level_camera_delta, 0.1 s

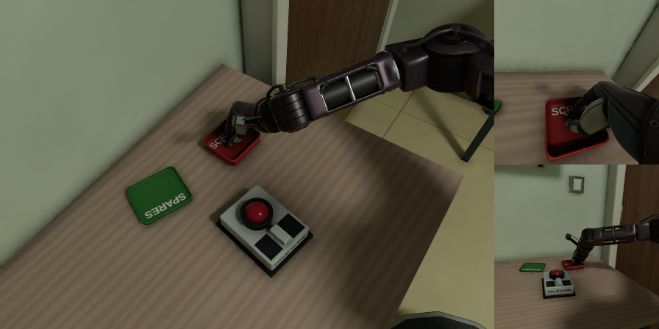R -64 643 524, -45 89 -12, -27 0 96, 8, tips 13 25 104, 13 53 105, 5 38 53, -8 35 47, -18 35 43. Base. Camera 664, -4 82 57, 100 4 0

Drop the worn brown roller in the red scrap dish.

R500500500500500500506t500496500i499505500m500499505r500499505l500498504 B500500500
